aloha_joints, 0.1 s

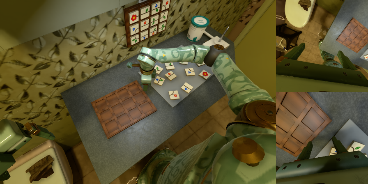R joints 80 49 -76 102 -139 114 -26, 488 -253 51, 2 -1 -100, 64 -77 2, 66. L joints 134 43 -103 92 163 -128 95, 464 238 319, 0 0 -100, 0 -100 0, 110. Torso joints 342. Base. Camera 244 69 682, 33 -35 -88, -74 -67 -1
[2.345, 0.745, -1.799, 1.609, 2.853, -2.227, 1.655, 1.00, 1.397, 0.852, -1.332, 1.773, -2.423, 1.984, -0.455, 0.60, 0.342, 0.000, 0.000, 0.000]

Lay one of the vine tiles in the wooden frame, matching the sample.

[2.346, 0.745, -1.799, 1.610, 2.853, -2.228, 1.655, 1.00, 1.356, 0.978, -1.291, 1.840, -2.419, 1.994, -0.313, 0.60, 0.342, 0.000, 0.000, 0.001]
